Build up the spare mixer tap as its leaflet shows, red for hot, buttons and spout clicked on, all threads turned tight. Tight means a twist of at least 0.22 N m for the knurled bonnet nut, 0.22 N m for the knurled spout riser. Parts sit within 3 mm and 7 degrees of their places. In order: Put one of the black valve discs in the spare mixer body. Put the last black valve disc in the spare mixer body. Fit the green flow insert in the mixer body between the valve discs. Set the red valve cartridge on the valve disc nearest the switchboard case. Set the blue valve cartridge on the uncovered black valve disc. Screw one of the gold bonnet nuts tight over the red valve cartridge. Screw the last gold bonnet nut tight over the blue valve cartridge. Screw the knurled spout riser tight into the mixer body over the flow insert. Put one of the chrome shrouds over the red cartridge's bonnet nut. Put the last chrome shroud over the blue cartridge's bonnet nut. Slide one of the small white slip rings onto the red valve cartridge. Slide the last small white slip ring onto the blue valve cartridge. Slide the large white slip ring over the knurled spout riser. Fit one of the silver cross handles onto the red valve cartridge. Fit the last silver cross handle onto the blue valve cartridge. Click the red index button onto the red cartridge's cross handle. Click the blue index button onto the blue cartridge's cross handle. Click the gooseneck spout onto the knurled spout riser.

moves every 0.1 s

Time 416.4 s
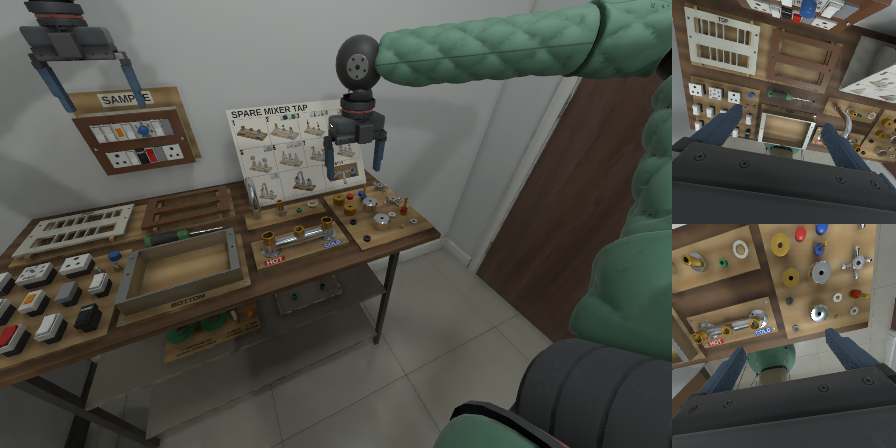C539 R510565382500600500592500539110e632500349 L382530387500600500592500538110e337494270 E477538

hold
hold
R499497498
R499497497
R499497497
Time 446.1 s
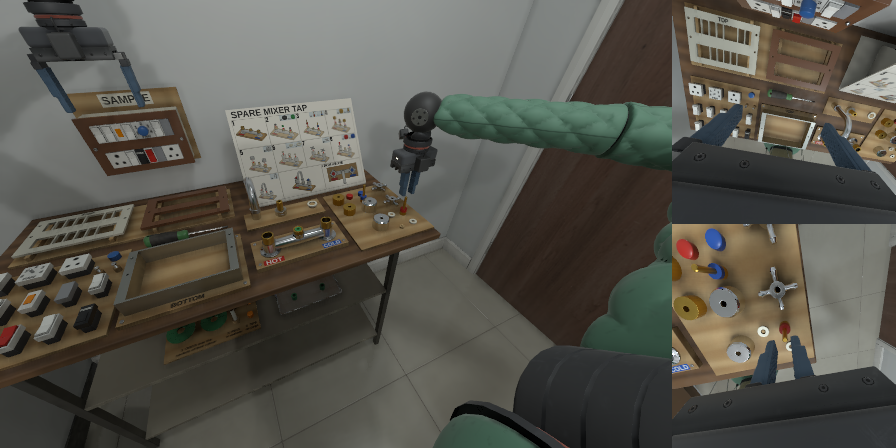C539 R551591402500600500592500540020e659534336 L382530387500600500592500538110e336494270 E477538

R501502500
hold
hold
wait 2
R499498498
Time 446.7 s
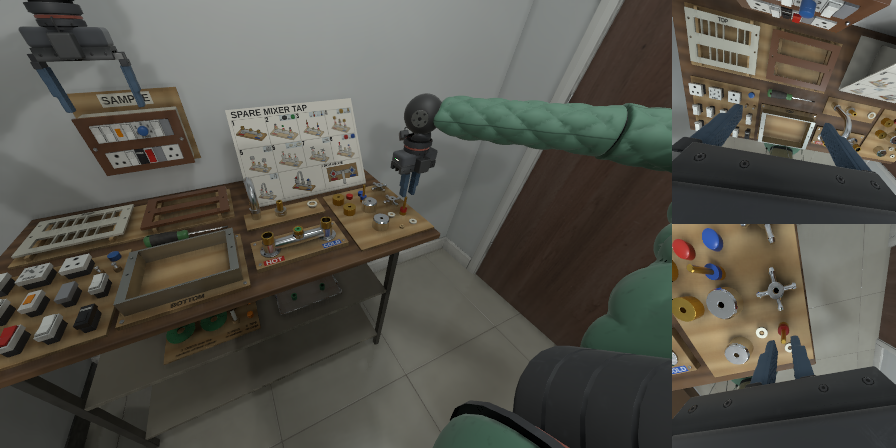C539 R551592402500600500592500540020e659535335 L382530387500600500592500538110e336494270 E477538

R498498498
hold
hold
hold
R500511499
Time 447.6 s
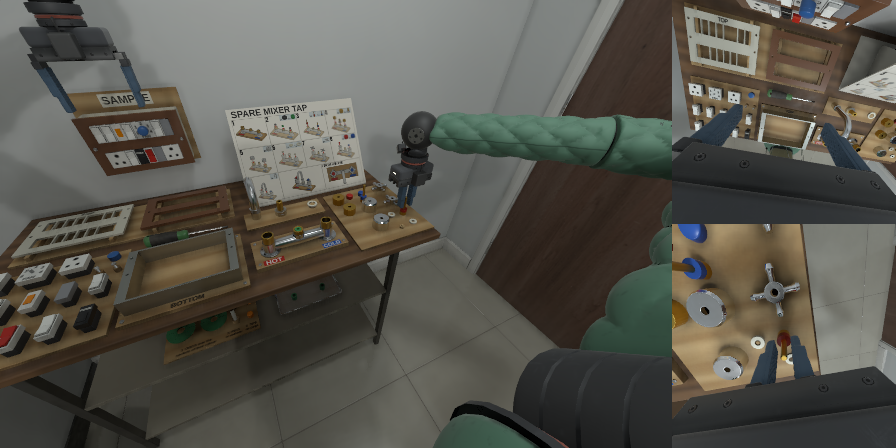C539 R551602402500600500592500540020e659537336 L382530387500600500592500538110e336494270 E477538

R499505498
R500502498
hold
R500499499
R499499499500500500480
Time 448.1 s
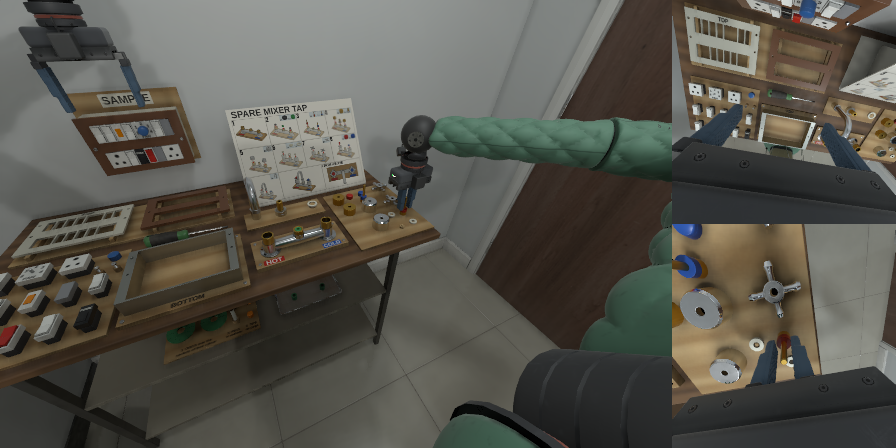C539 R551604402500600500592500540020e659538336 L382530387500600500592500538110e336494270 E477538

hold
hold
hold
hold
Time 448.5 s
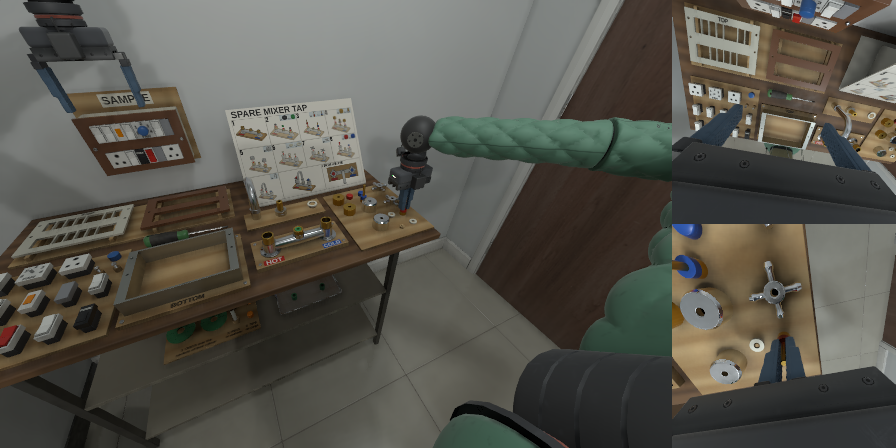C539 R551604402500600500592500540007e659538336 L382530387500600500592500538110e336494270 E477538

hold
R500497499
R500491499
R498484498e496492504
R491474495e493488507
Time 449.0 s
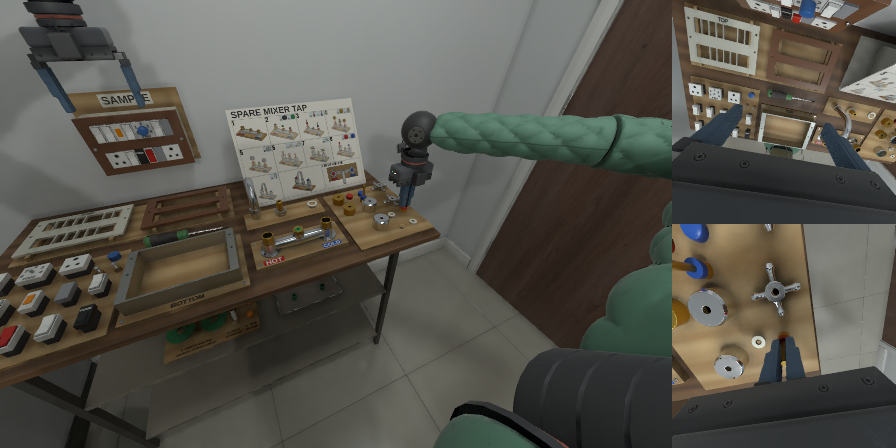C539 R551600402500600500592500540007e659537336 L382530387500600500592500538110e336494270 E477538

R482466491e487483512
R469468485e481479518
R457474480e474475524
R452483477e470476527
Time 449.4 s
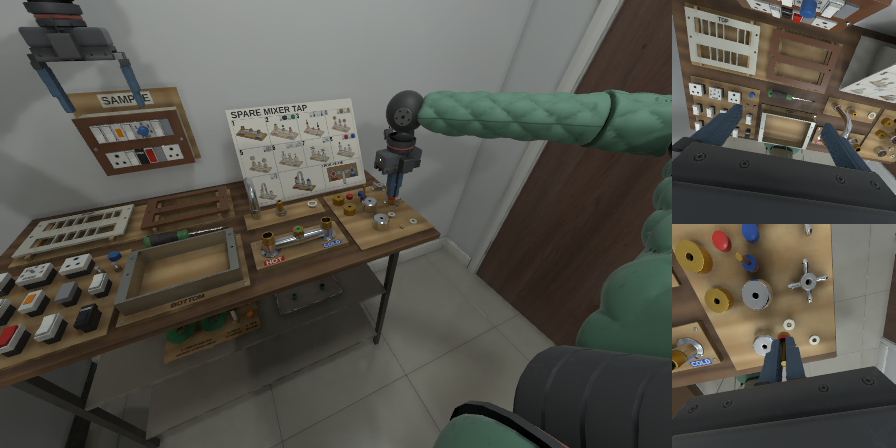C539 R537589396500600500592499540007e653529341 L382530387500600500592500538110e336494270 E477538

R450487476e465476529
R450492476e462477529
R449494476e460478529
R450494476e458479528
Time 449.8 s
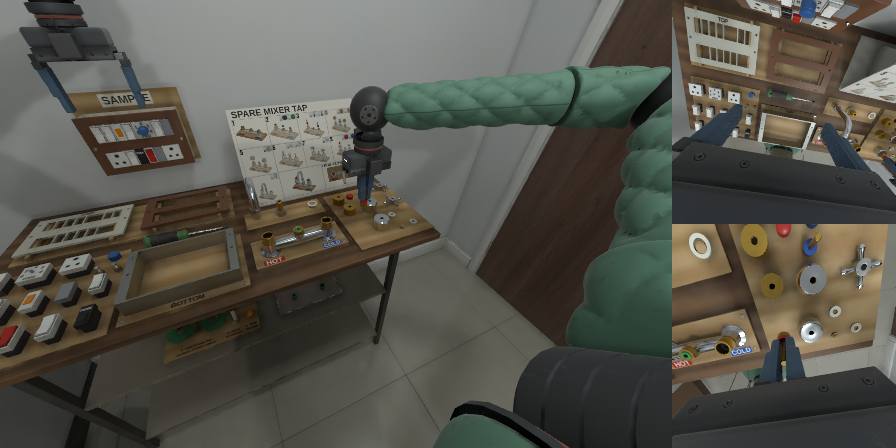C539 R516586386501600500592499540007e639519352 L382530387500600500592500538110e337494270 E477538

R450493476e456479527
R449493476e453479526
R450494476e451483525
R449494476e448483524
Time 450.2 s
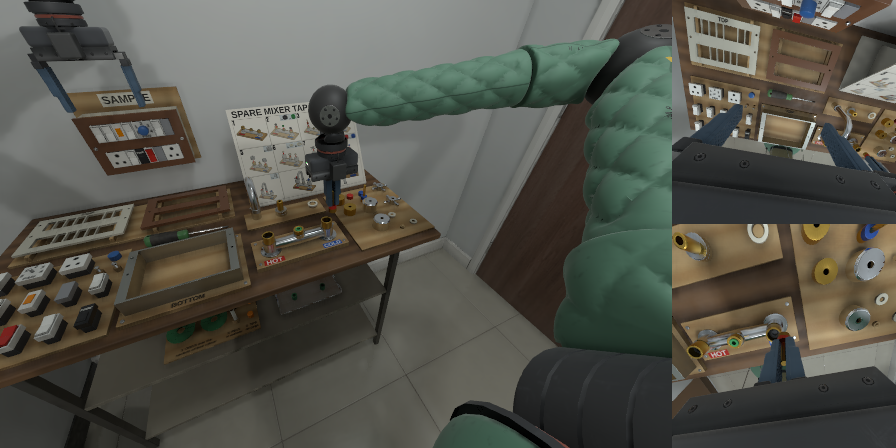C539 R495584377501600500592499540007e621510362 L382530387500600500592500538110e337494270 E477538

R449494476e446483522
R450495476e446483519
R449494475
R451494476
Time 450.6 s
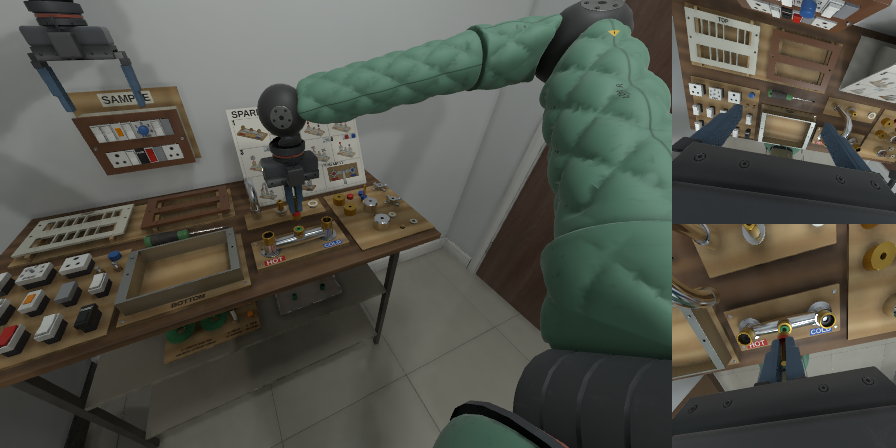C539 R474582367501600500592499540007e599501370 L382530387500600500592500538110e337494270 E477538

R455497479e448492513
R463501483e455495511
R475505487e467499508
R487507493e481505507
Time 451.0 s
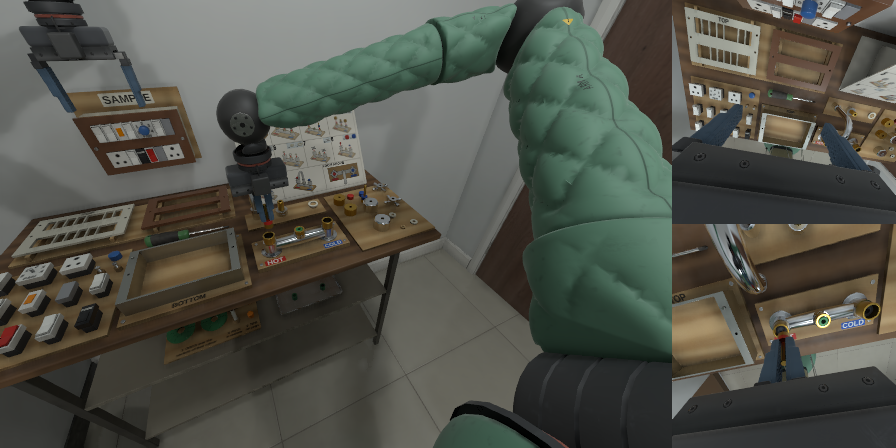C539 R460584361501600500592499540007e582498374 L382531387500600500592500538110e338494270 E477538

R495507497
R500504499
R501502499
hold
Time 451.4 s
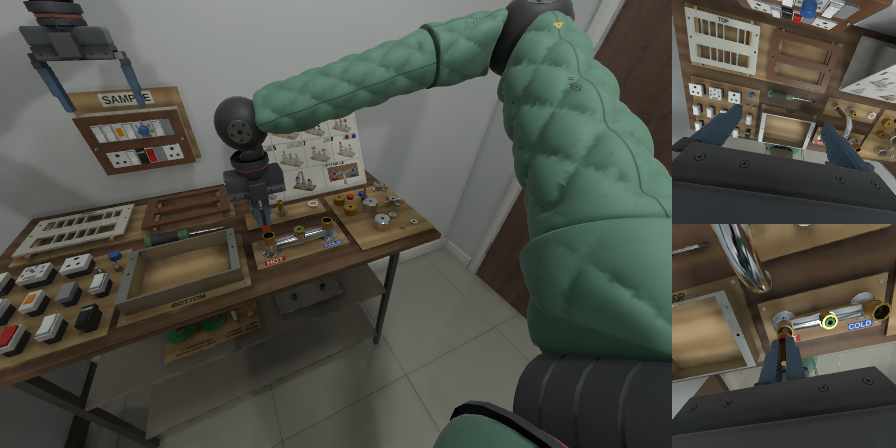C539 R458586360500600500592500540007e580499374 L382530387500600500592500538110e337494269 E477538

hold
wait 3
R503499500
hold
hold
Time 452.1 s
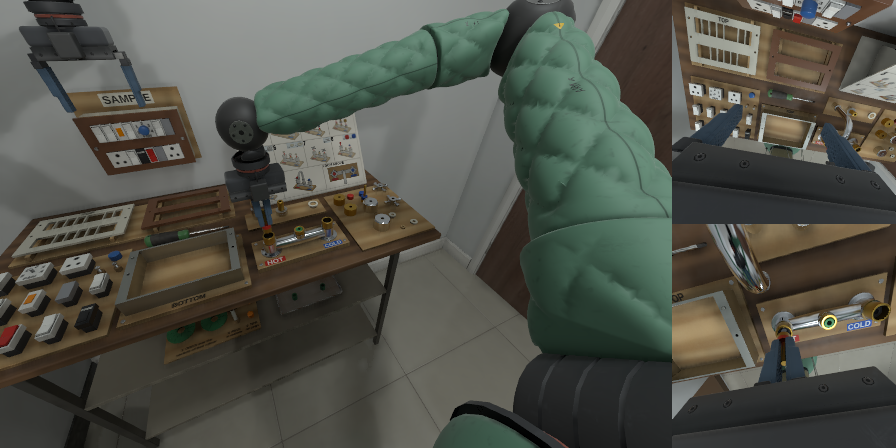C539 R459586361500600500592500540007e581499374 L382531387500600500592500538110e337494269 E477538

hold
R500503499
R500507499
R501507499
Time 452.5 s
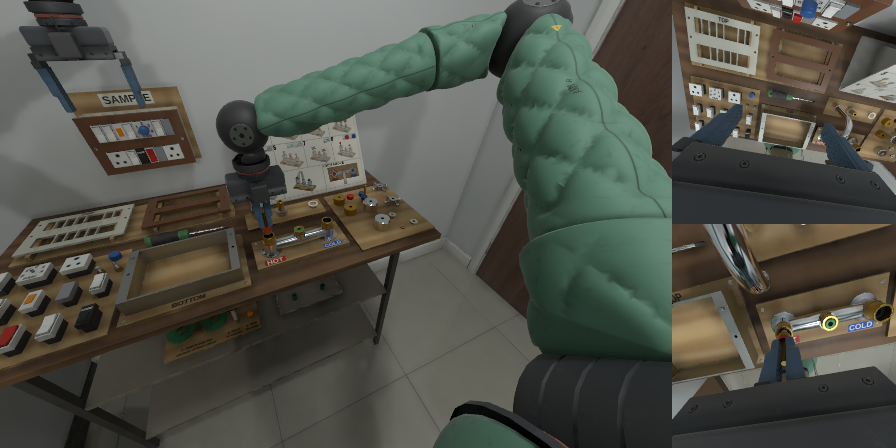C539 R459588361500600500592500540007e580500375 L382530387500600500592500538110e337494269 E477538

R501505499
R501507499
R500509499
hold
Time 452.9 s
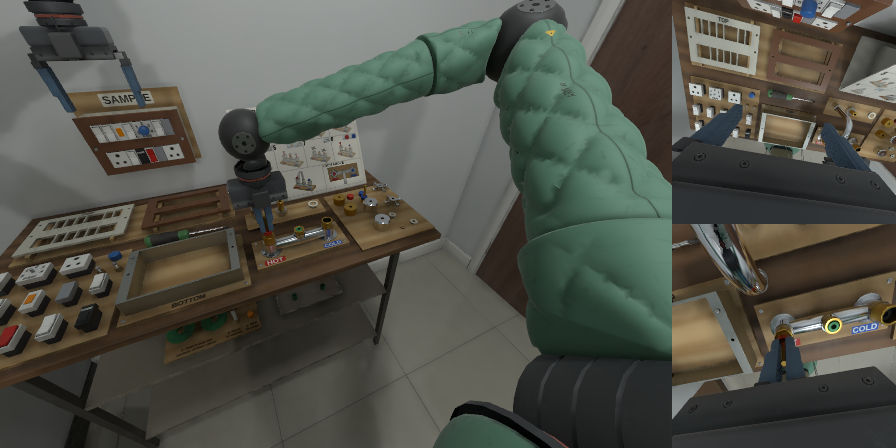C539 R459591361500600500592500540007e580502376 L382530387500600500592500538110e337494270 E477538

hold
R501502500
hold
R501503499
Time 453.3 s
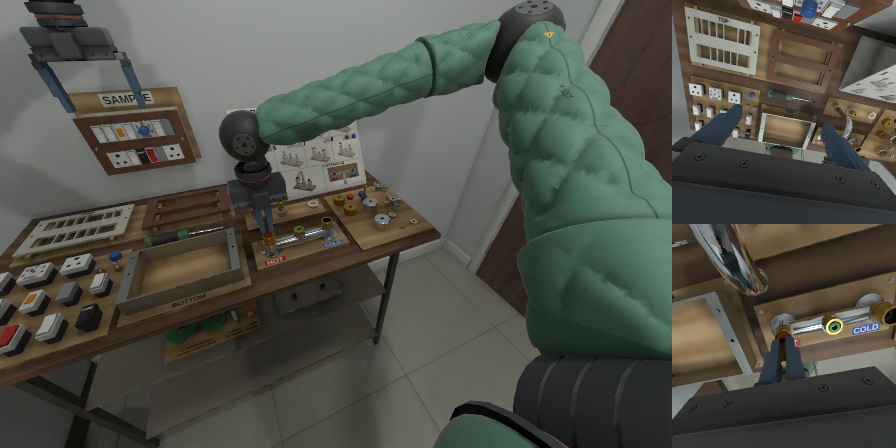C539 R459591361500600500592500540007e580502376 L382531387500600500592500538110e337494270 E477538

R501506499
R501510499
R501513499
R501514500500500500500
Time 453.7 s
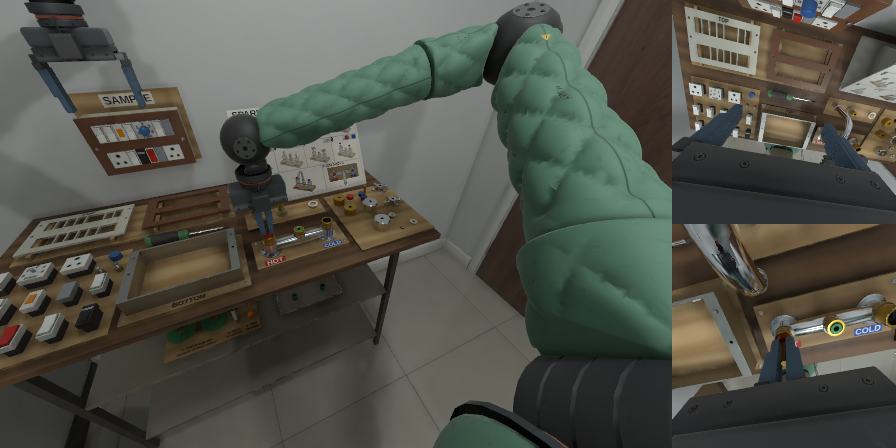C539 R459593361500600500592500540007e579503377 L382531387500600500592500538110e337494270 E477538

Re495508504
hold
R501506500
R501501499500500500510
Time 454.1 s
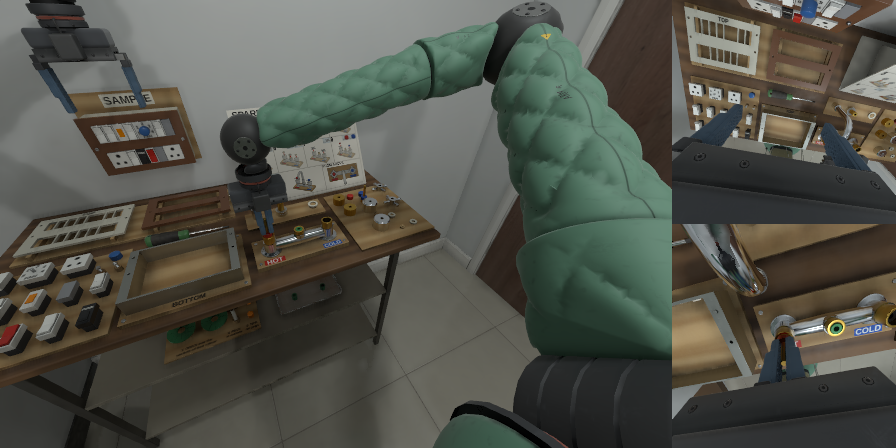C539 R459592361500600500592500540007e579503377 L382531388500600500592500538110e337494271 E477538

R501499499
R501499499501500500500
hold
R501498499
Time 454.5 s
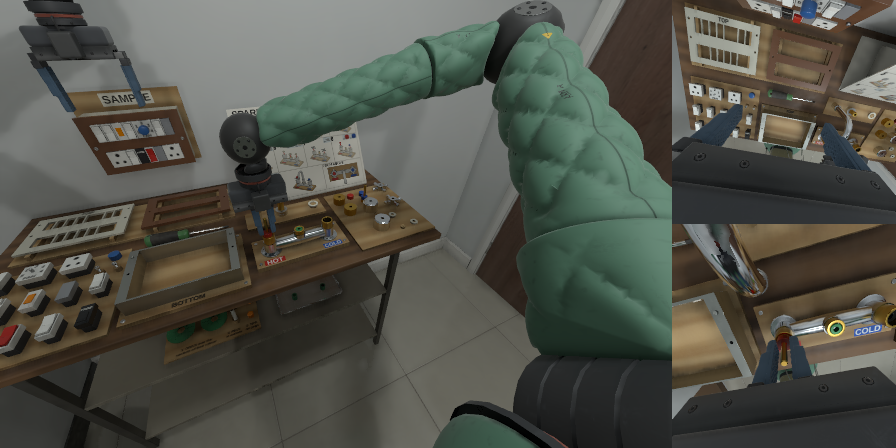C539 R459592361500600500592500540017e579502376 L382530387500600500592500538110e337494270 E477538

R501493499
R501485499e501496499
R503472501e503490495
R507462505500500500503e510489493
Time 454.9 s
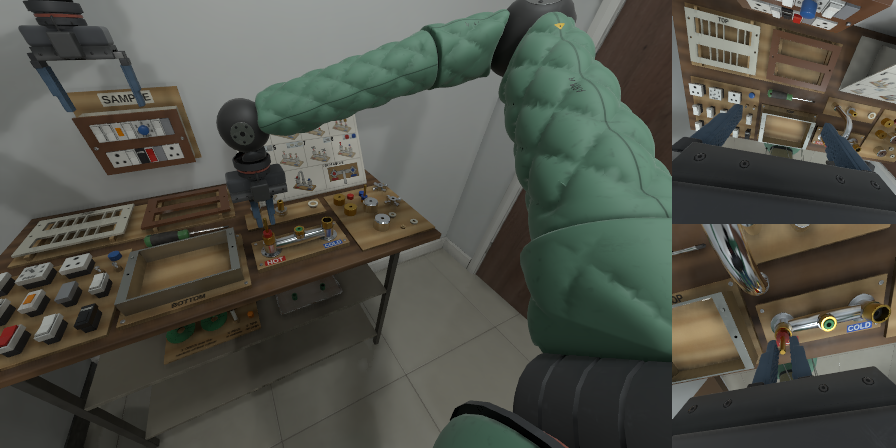C539 R460584361500600500592500540017e581499374 L382530387500600500592500538110e338494269 E477538

R519463515e523497493
R530472525e533503493
R538484533e538510493
R541495536e538516494
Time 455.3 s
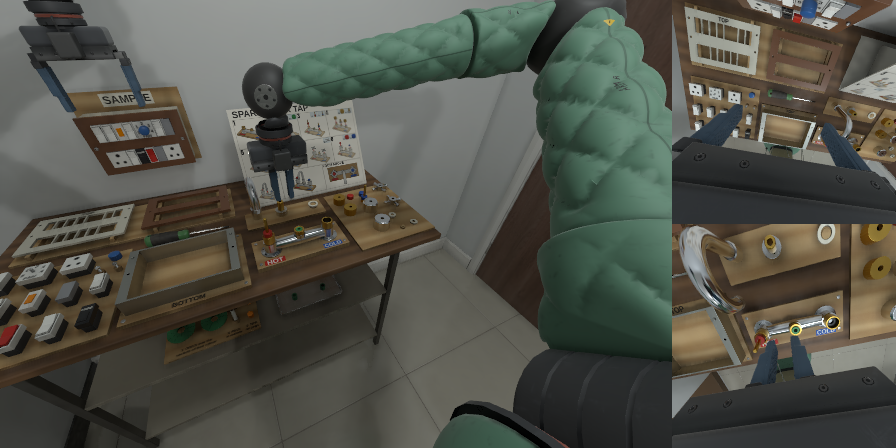C539 R472574373500600500592500540020e595498370 L382530387500600500592500538110e337494270 E477538

R542504537e537520495
R540508536e533519495
R540510534e530520495
R540511534e528521495
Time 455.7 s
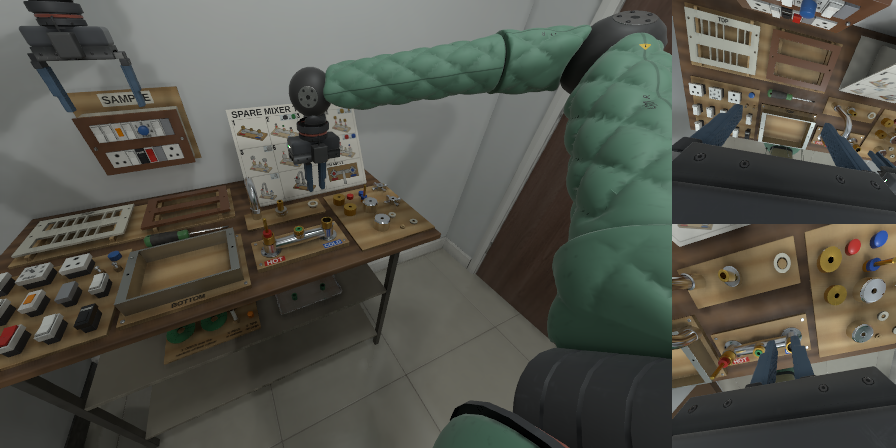C539 R489579388500600500592500540020e611506366 L382530387500600500592500538110e337494269 E477538

R539511535e526519494
R540511536e524520494
R540512535e522519494
R539512535e518518495
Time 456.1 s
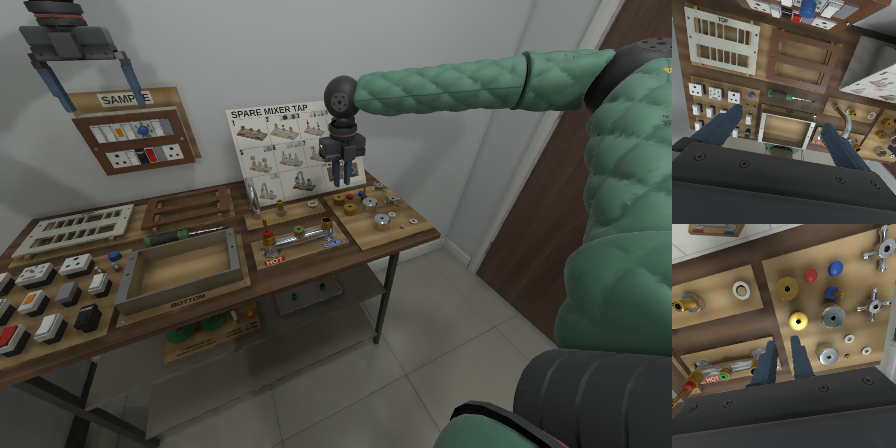C539 R506584403500600500592500540020e624514362 L382530387500600500592500538110e337494269 E477538

R539511534e517516494
R537511532e514514495
R529509525
R521508519
